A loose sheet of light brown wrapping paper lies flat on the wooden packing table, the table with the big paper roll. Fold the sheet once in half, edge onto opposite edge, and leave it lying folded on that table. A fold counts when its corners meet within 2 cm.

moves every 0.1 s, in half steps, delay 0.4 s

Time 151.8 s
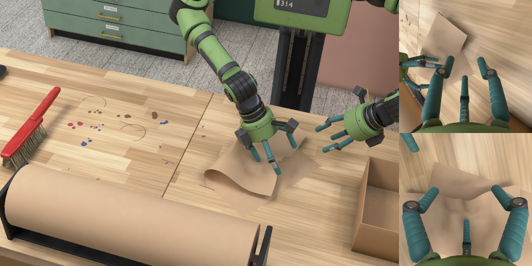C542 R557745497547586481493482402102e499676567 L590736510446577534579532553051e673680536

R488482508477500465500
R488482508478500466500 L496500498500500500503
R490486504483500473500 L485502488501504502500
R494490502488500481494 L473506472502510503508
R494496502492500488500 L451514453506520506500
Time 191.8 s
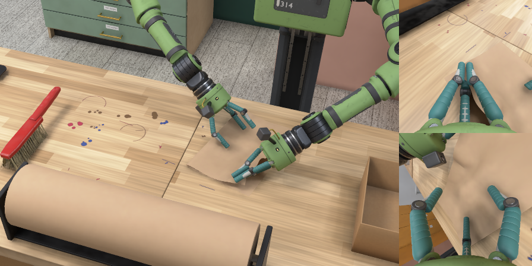C542 R536747524566561456426539445092e465681603 L532747484417547470448456573004e634686527

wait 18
L497490499500500500517
L494480499500500500533
L491474496
L492478495500500500520
L503486501502502496500
L518492505502504492500
L539500513505510485500
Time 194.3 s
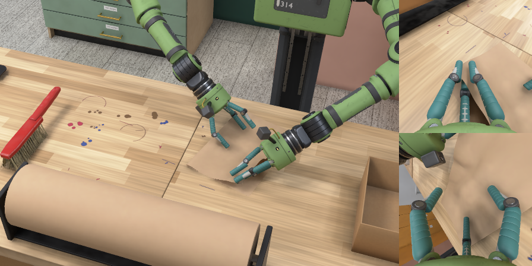C542 R536747524566561456426539445092e465681603 L531745484417547469448456573036e634683526

R500502500 L556506517507514481500
R500490500 L568506518506518480500
R498472501 L575498516504518481511
R490440506 L570476512504518481500
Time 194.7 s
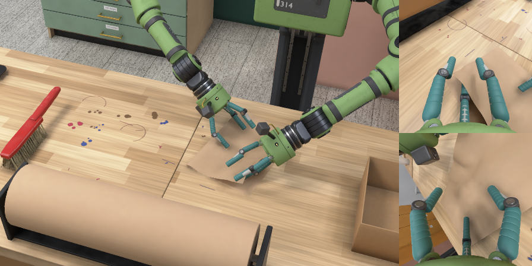C542 R536747524566561456426539445092e465681603 L532743484418549471448457574045e634679526

R479412516500500500510 L560446509505518482535
R464394525 L543410508505516485500
R452394536 L527388509503514486535
R440408540 L511382510501514487500e507416515
